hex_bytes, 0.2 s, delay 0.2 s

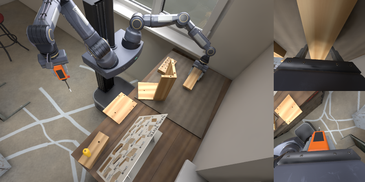R -327 615 479, 0 100 0, -92 0 -38, 42. L 554 922 754, -29 87 -41, 82 1 -57, 74. Base. Camera 970, 8 84 53, 100 -9 0

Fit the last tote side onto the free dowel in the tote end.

800800800800800800B546FF7FE73474F85B9086A3800800800
